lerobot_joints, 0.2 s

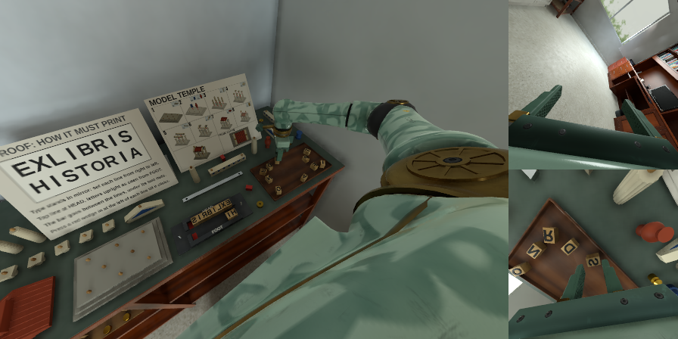R joints 58 65 -69 87 102 -91 -6, 456 -441 852, -1 0 -100, 81 -59 -1, 32. L joints -8 -1 17 53 13 -133 66, -32 376 627, -91 34 -25, 10 75 65, 110. Torso joints 350. Base. Head -38 51. Camera 121 -47 1381, 49 -39 -78, -62 -79 0
{"right_j1.pos": 57.9, "right_j2.pos": 64.7, "right_j3.pos": -68.7, "right_j4.pos": 86.6, "right_j5.pos": 101.9, "right_j6.pos": -90.8, "right_j7.pos": -6.1, "right_grip.pos": 29, "left_j1.pos": -8.1, "left_j2.pos": -0.6, "left_j3.pos": 16.6, "left_j4.pos": 52.8, "left_j5.pos": 13.1, "left_j6.pos": -133.1, "left_j7.pos": 66.0, "left_grip.pos": 100, "t1.pos": 350.5, "forward.pos": 0.0, "left.pos": 0.0, "turn_left.pos": 0.0, "pan.pos": -38.0, "tilt.pos": 51.1}

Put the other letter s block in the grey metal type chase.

{"right_j1.pos": 56.7, "right_j2.pos": 63.6, "right_j3.pos": -68.8, "right_j4.pos": 85.0, "right_j5.pos": 100.5, "right_j6.pos": -88.9, "right_j7.pos": -7.4, "right_grip.pos": 29, "left_j1.pos": -8.1, "left_j2.pos": -0.6, "left_j3.pos": 16.6, "left_j4.pos": 52.8, "left_j5.pos": 13.1, "left_j6.pos": -133.1, "left_j7.pos": 66.0, "left_grip.pos": 100, "t1.pos": 350.4, "forward.pos": 0.0, "left.pos": -0.2, "turn_left.pos": 0.0, "pan.pos": -37.9, "tilt.pos": 51.2}
